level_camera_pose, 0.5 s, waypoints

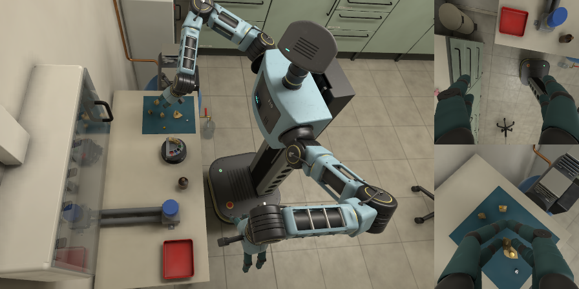R -101 1041 759, -34 89 30, 67 0 74, 0, tips 19 -6 130, 19 7 130, -19 14 131, -19 -14 131. L 169 794 125, 0 100 0, -24 0 97, 112, tips 19 66 131, 19 -66 131, -19 -66 131, -19 66 131. Base. Camera 1133, 10 88 46, 99 -12 0
R475760440466589530567500574000t500500500i500500500m500500500r500500500 L542699281500600500476500597112t500500500i500500500m500500500r500500500 B500500500

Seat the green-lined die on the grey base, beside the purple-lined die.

R478755424455589503507500600000t500501500i500497498m500496498r500505498
